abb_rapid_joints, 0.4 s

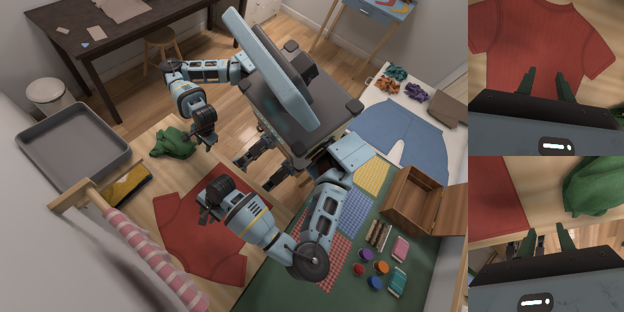R joints 105 40 -75 133 -94 102 -104, 358 -141 894, 0 0 -100, 27 -96 0, 40. L joints 119 33 -91 113 -106 90 -84, 502 128 893, 25 7 -97, 29 -96 0, 40. Torso joints 373. Base. Camera 608 267 1709, -36 -32 -87, -82 55 14
T_ROB_R: MoveAbsJ [104.9,39.9,-75.0,133.5,-94.4,101.7,-103.7], vmax, fine, tool0;
T_ROB_R: g_MoveTo 40.5;
T_ROB_L: MoveAbsJ [118.9,33.3,-90.9,112.8,-105.8,90.5,-83.7], vmax, fine, tool0;
T_ROB_L: g_MoveTo 40.1;
Set_torso [372.8];
Set_base [0.0,0.0,0.0];

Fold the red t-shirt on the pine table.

T_ROB_R: MoveAbsJ [105.0,35.6,-79.0,134.1,-96.8,100.0,-98.7], vmax, fine, tool0;
T_ROB_R: g_MoveTo 37.5;
T_ROB_L: MoveAbsJ [117.2,20.7,-91.1,97.5,-105.7,89.1,-86.1], vmax, fine, tool0;
T_ROB_L: g_MoveTo 37.1;
Set_torso [372.0];
